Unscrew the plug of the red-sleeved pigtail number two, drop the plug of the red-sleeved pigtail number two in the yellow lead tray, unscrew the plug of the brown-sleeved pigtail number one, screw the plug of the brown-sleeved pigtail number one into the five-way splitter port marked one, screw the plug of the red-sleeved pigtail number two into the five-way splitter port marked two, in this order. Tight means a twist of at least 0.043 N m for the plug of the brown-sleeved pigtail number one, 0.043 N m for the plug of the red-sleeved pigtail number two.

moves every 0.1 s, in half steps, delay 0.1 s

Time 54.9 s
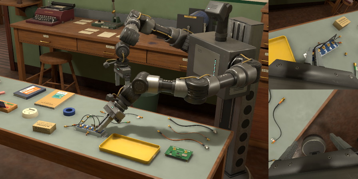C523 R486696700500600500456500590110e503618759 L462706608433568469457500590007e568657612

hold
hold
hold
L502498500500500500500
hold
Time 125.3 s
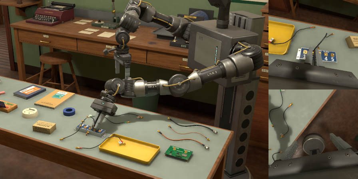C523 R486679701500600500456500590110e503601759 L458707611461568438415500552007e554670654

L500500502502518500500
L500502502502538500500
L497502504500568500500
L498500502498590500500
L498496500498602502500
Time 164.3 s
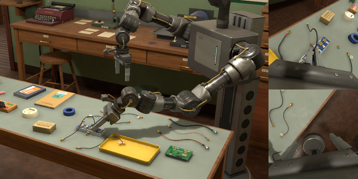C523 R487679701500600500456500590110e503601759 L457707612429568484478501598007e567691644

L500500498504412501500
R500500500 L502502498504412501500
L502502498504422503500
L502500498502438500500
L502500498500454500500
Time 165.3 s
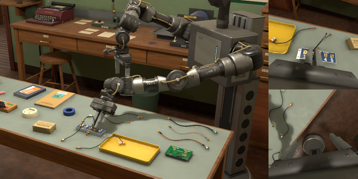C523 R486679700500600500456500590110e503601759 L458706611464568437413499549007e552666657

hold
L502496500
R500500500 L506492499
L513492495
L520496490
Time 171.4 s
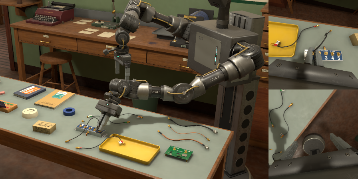C523 R486679700500600500456500590110e503601759 L463707608453574452428498569007e564685645

R500500502 L501498506496600501500
L501498506494584501500
L504498503494566501510
L504498503496540499508
hold
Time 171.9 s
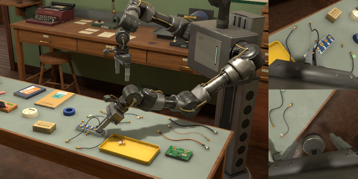C523 R486679700500600500456500590110e503601759 L462707609432573491486499599007e566690647

L502498500498488500500
R502498502 L502498498498466500500
L503498496500440500500
L503500496500418500500
L500502500500404498500
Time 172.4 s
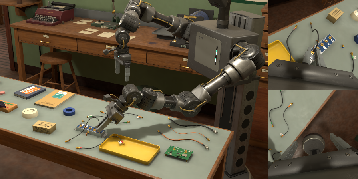C523 R487679701500600500456500590110e503601759 L462707609436573477466499594015e567691645

L502502498500398498500
L505498495500410500500
R500500500 L507496495498428502485e443404547
L505496495498458500500
hold
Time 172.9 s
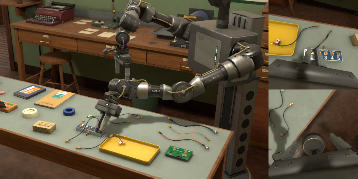C523 R486679701500600500456500590110e503601759 L463707608464573442414499552015e557675650

L500500500500510498500
L500500502500532500500
L497502505502560500500
L496500507500584500500
L497500505498600500500
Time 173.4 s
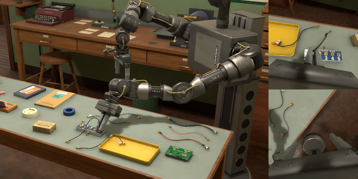C523 R486679700500600500456500590110e503601759 L463707608458573447421499561007e560680647

L499498504496600501500
L499498506496588501500
L502500502496570501500
L502500502496546499500
hold
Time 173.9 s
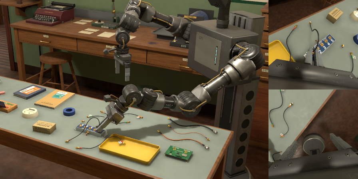C523 R486679701500600500456500590110e503601759 L462707609432573490484498599007e566690646

hold
hold
L502500500500500500510
L502500500500498500508
L502500498500482500500
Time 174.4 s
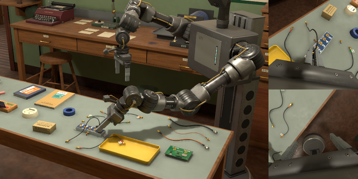C523 R486679701500600500456500590110e503601759 L462707609432573496493500600007e565689646

L500498498500460500500
L501498496500434500500
L500500498500414500500
L500502498500404500500
L503502496500400500500
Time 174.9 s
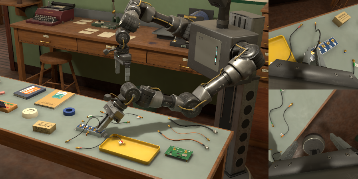C523 R487679700500600500456500590110e503601759 L462707609442573465448499586015e565688644

L505498495500414500500
L507496495500434500485
L505494497500462500500
L502496500500486500500
L500496502500514500500
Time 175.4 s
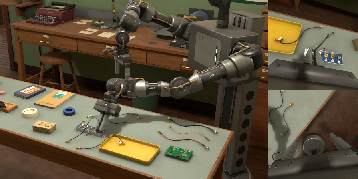C523 R486679701500600500456500590110e503601759 L463707608468573440411499546007e555671652

L499496504500538500500
L497498505500566500500
L496496507498588500500
L497496505496600501500
R500500502 L499496504496600501500
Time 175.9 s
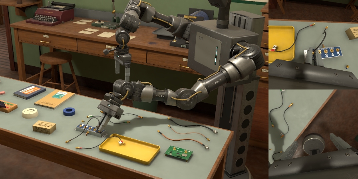C523 R487679700500600500456500590110e503601759 L463707608445574461441498581007e566689645

L501496504496586501500
L502496502496566501510
L502496502496538501508
hold
L502498498498488500500
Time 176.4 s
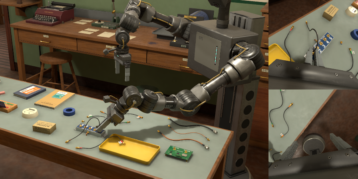C523 R486679700500600500456500590110e503601759 L462707610431573496493498600016e565689646

R500500502 L501500496498466500500
L501500496500438500500
L500500498500418500500
L502500500500404498500
R500500500 L503502496500398498500
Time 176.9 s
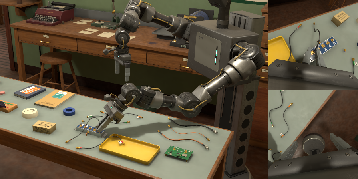C523 R486679701500600500456500590110e503601759 L462707609440573468451499587015e566689645

L505500495500410500500
L505496495498428500485
L507496497498456500500
hold
L502500500500510500500
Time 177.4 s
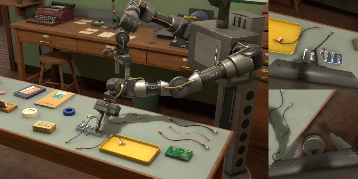C523 R486679701500600500456500590110e503601759 L463707608469573439411499545008e554670653

L498500502502532500500
L495500503502560500500
L495500505500586500500
L497498505498600500500
L497498504496600501500
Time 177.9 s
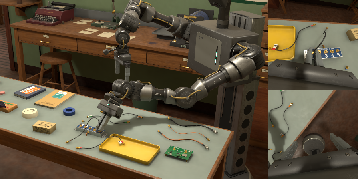C523 R487679700500600500456500590110e503601759 L463707608449574455432498573007e563685646

L499498504494588501500
R500500500 L500498502494568501510
L500498502496544501508
R500500500
L500500500498494500500
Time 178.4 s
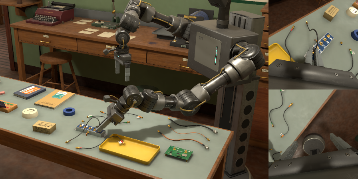C523 R486679700500600500456500590110e503601759 L462707610431573496493498600015e565689647

L500500498498470500500
L500500498498444500500
L503500496500422500500
L502500498500406500500
L502502498502398498500
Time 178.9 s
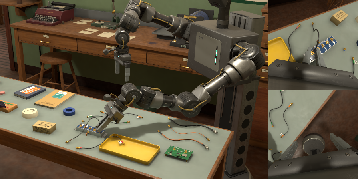C523 R486679701500600500456500590110e503601759 L462707609437573474462499592015e567691646

L503500495500406500500
L506496493498424500500
L507496495498452500485
L504494499500476500500
L502498502500504498500
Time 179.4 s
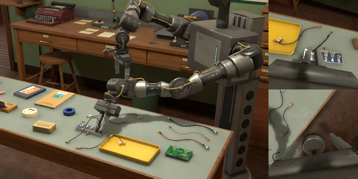C523 R486679701500600500456500590110e503601759 L463707608468573439411499546015e554670654

L498500502500528498500
L497502504502554500500
L497502505500580500500
L497502505498598500500
R500500500 L497500505496602499500
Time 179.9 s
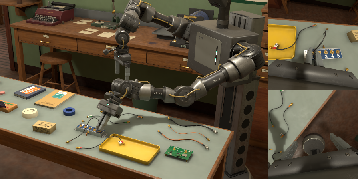C523 R486679700500600500456500590110e503601759 L463707608451574453429498570007e562683647

L499500504496592501500
L502500502496572501500
L502500502496550501500
L502500502496526499500
R502500502
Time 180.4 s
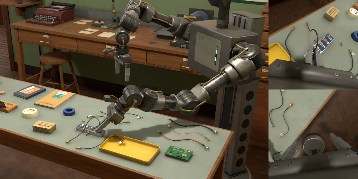C523 R486679700500600500456500590110e503601759 L462707609431573494490499599007e565690648

hold
hold
R500498500 L500500500500500500510
L500500500500498500508
L500500500500482500500
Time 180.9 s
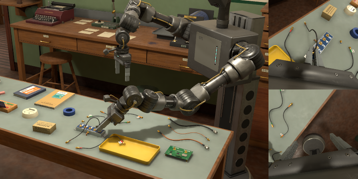C523 R486679701500600500456500590110e503601759 L462707609432573495493500600007e565689647

L500500498500462500500
R500500500 L500500498500434500500
L502500498502414500500
L502502498502402500500
L503502495500402500500
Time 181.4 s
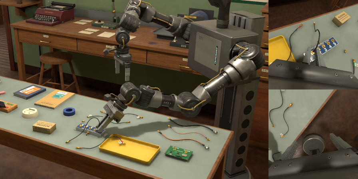C523 R486679701500600500456500590110e503601759 L462707609441573466449499586015e565688646

L504498493498414500500
L505496495498432500485
L505496497500460500500
L504496499
L500496502500512498500
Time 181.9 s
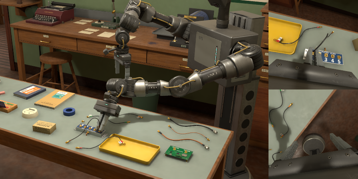C523 R486679701500600500456500590110e503601759 L463707608468573439411499545007e554670654

L499496504500534498500
L497498505500562500500e557598444
L496498507500584500500
L496496507498598500500
L499496506496600499500
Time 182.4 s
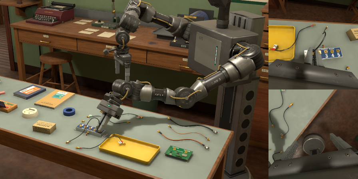C523 R486679700500600500456500590110e503601759 L463707608450574455432498573007e563685646

R500500502 L501496504496588501500
L504496503496570501510
L504496503496544501508
R502500500
L502496500498494500500
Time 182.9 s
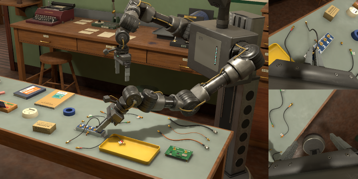C523 R486679700500600500456500590110e503601759 L462707609432573495491498600010e565689647

R500500502 L500498498498472500500
L498502498500446500500
L500502498500422500500
L502500498500406498500
L502500498500400498500
